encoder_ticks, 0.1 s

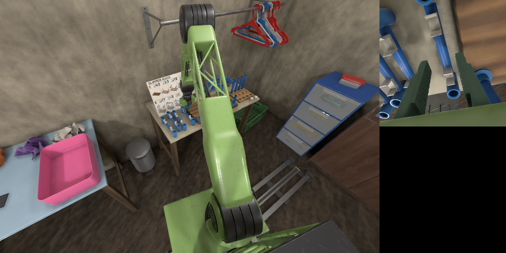R joints 7 53 105 -1 22 -19, 851 -100 84, 0 0 -100, 22 -98 0, 38. Torso joints 711. Base. Camera 14 169 890, 62 -22 -75, -33 -95 0
2129,2647,3240,2041,2303,1828,38,711,0,0,2048

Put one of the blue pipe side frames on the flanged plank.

2129,2649,3239,2042,2302,1827,38,711,0,0,2048
